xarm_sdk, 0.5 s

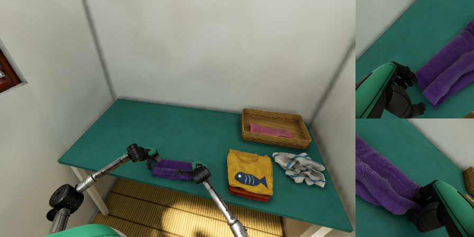R 686 -82 818, 7 7 -100, 97 21 8, 9, tips 17 42 119, 21 64 124, 4 68 124, -12 68 122, -27 70 109. L 664 145 862, -3 0 -100, -100 2 3, 44, tips 15 -17 124, 21 -76 125, 4 -77 125, -13 -77 122, -27 -79 110. Base. Camera 141 -189 1651, 74 25 -62, 30 -95 -4
right.set_servo_cartesian([685.9, -81.9, 817.6, 175.3, -3.0, 102.3])
right.set_gripper_position(77)
right.move_thumb(17.4, 42.0, 119.4)
right.move_index(20.5, 63.7, 123.7)
right.move_middle(4.2, 67.7, 123.7)
right.move_ring(-12.5, 68.1, 121.7)
right.move_little(-27.5, 70.3, 109.2)
left.set_servo_cartesian([663.7, 144.6, 862.3, 178.2, 0.1, -91.3])
left.set_gripper_position(391)
left.move_thumb(14.8, -17.3, 124.2)
left.move_index(21.0, -76.3, 125.1)
left.move_middle(4.0, -76.7, 124.9)
left.move_ring(-12.7, -76.9, 121.8)
left.move_little(-27.5, -78.6, 109.6)
base.move(0.0, 0.0, 0.0)

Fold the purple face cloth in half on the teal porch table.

right.set_servo_cartesian([689.5, -81.1, 816.1, 175.4, -3.0, 102.3])
right.set_gripper_position(148)
right.move_thumb(14.8, 32.5, 124.0)
right.move_index(20.5, 64.2, 124.9)
right.move_middle(4.2, 65.2, 124.8)
right.move_ring(-12.5, 60.0, 121.8)
right.move_little(-27.6, 62.0, 109.2)
left.set_servo_cartesian([663.7, 144.5, 862.3, 178.2, 0.1, -91.3])
left.move_thumb(15.0, -17.7, 124.1)
left.move_index(21.0, -76.4, 125.1)
left.move_ring(-12.6, -77.0, 121.8)
left.move_little(-27.4, -78.8, 109.6)
base.move(0.0, -0.1, 0.0)
